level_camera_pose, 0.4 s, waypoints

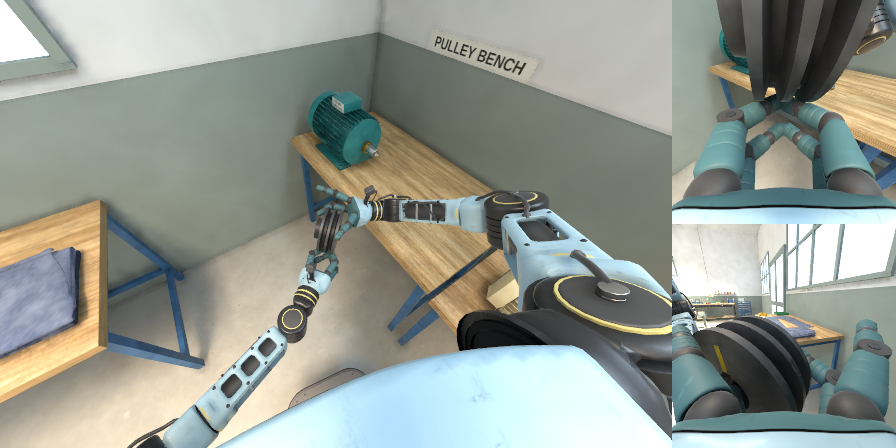R -34 459 392, -95 -20 -23, -24 0 97, 112, tips 19 -94 113, 19 80 125, -19 16 130, -19 -27 130. L -22 577 337, 35 14 93, 94 -1 -35, 0, tips 18 2 129, 19 -7 130, -19 -5 130, -19 5 130. Base. Head -22 52. Camera 1596, 0 79 61, 100 0 0
R492615348405480477476500597112t500500500i500500500m500500500r500500500 L494644334535514593594499465000t500500500i500500500m500500500r500500500 B500500500 E500500

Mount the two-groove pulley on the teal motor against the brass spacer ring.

R491614347405480477476502597112t500502502m500498499r500496501 L495644334535514593594499465000t501481488i500530480m500531479r500470480 B600508450
